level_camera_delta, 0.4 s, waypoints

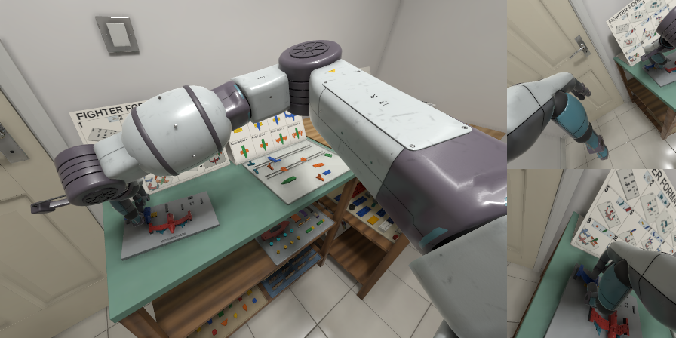R -318 426 368, 10 100 2, -34 2 94, 1, tips 25 43 134, 27 73 135, 9 56 78. L -490 207 24, 0 100 0, 55 0 -83, 119, tips 22 14 152, 30 -130 154, 6 -130 154. Base. Head -34 36. Camera 451, 0 58 81, 100 0 0

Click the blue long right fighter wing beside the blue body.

R529463509500495501499t500505498i501496498m500500500 L500500500 B500500500 E501500
